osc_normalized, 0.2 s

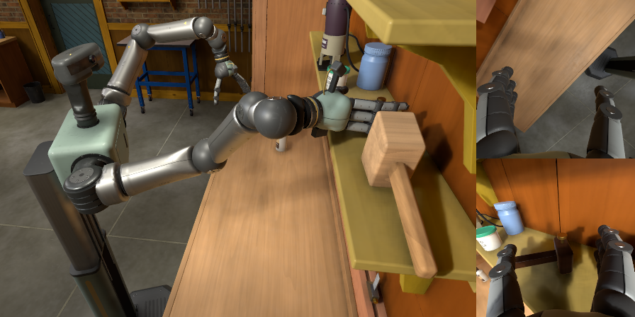R 741 -435 1720, 96 25 -11, 26 -97 0, 126, tips 0 -76 145, 23 74 147, 0 74 147, -23 74 146. L 577 243 1463, 18 -21 -96, -95 -27 -12, 126, tips 0 76 145, 23 -74 147, 0 -74 147, -23 -74 147. Camera 352 -962 2009, 16 80 -58, 98 -21 -2

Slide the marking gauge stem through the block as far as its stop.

[-0.082, 0.051, -0.058, 0.001, 0.022, 0.032, -1.00, 0.000, 0.000, 0.000, 0.000, 0.000, 0.000, 0.000, 0.000, 0.000, 0.000, 0.000, 0.000, 0.000, 0.000, 0.000, 0.000, 0.000, 0.000, -1.00, 0.000, 0.000, 0.000, 0.000, 0.000, 0.000, 0.000, 0.000, 0.000, 0.000, 0.000, 0.000]
